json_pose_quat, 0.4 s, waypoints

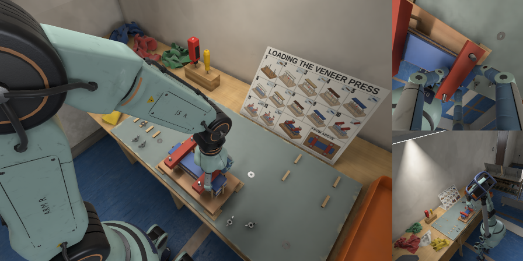R 321 -83 133, 0 0 -100, -5 -100 0, 56, tips 0 -29 148, 33 21 146, -33 21 147. Base. Camera 91 -270 741, 43 43 -79, 64 -76 -7
{"arm": {"position": [0.321, -0.083, 0.133], "rotation": [0.002, 1.000, -0.025, -0.002], "gripper": 0.056, "thumb": [0.000, -0.029, 0.148], "index": [0.033, 0.021, 0.146], "middle": [-0.033, 0.021, 0.147]}, "base": [0.000, 0.000, 0.000]}

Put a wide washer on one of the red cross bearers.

{"arm": {"position": [0.319, -0.084, 0.169], "rotation": [0.002, 1.000, -0.029, -0.001], "gripper": 0.058, "thumb": [0.000, -0.036, 0.146], "index": [0.031, 0.018, 0.146], "middle": [-0.031, 0.018, 0.147]}}
